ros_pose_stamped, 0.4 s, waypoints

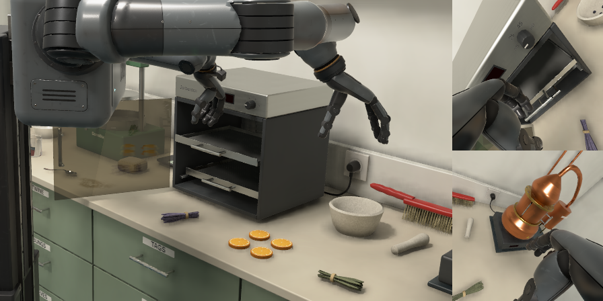R 603 52 370, 0 0 -100, 100 0 0, 96, tips 17 -13 122, 29 106 123, 6 107 125, -18 107 121. L 296 490 284, -35 2 -93, -61 -76 22, 43, tips 17 -17 123, 26 -77 124, 6 -77 125, -15 -78 121. Camera 284 -1281 704, 4 96 -27, 100 -3 5
right_pose: {position: {x: 0.6026, y: 0.0520, z: 0.3704}, orientation: {x: -0.707, y: -0.708, z: 0.000, w: 0.000}}
right_gripper: {position: 0.0960}
right_thumb: {thumb_x: 0.0168, thumb_y: -0.0127, thumb_z: 0.1219}
right_index: {index_x: 0.0291, index_y: 0.1059, index_z: 0.1235}
right_middle: {middle_x: 0.0056, middle_y: 0.1070, middle_z: 0.1246}
right_ring: {ring_x: -0.0180, ring_y: 0.1068, ring_z: 0.1211}
left_pose: {position: {x: 0.2958, y: 0.4896, z: 0.2839}, orientation: {x: 0.922, y: -0.342, z: -0.172, w: 0.054}}
left_gripper: {position: 0.0433}
left_thumb: {thumb_x: 0.0170, thumb_y: -0.0171, thumb_z: 0.1235}
left_index: {index_x: 0.0263, index_y: -0.0767, index_z: 0.1243}
left_middle: {middle_x: 0.0056, middle_y: -0.0769, middle_z: 0.1250}
left_ring: {ring_x: -0.0153, ring_y: -0.0777, ring_z: 0.1211}

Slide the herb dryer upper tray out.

right_pose: {position: {x: 0.6028, y: 0.0517, z: 0.3701}, orientation: {x: -0.706, y: -0.708, z: 0.000, w: 0.000}}
left_pose: {position: {x: 0.2976, y: 0.5023, z: 0.2357}, orientation: {x: 0.935, y: -0.315, z: -0.072, w: -0.143}}
left_gripper: {position: 0.0437}
left_thumb: {thumb_x: 0.0171, thumb_y: -0.0167, thumb_z: 0.1234}
left_index: {index_x: 0.0261, index_y: -0.0770, index_z: 0.1243}
left_middle: {middle_x: 0.0056, middle_y: -0.0769, middle_z: 0.1251}
left_ring: {ring_x: -0.0154, ring_y: -0.0776, ring_z: 0.1211}
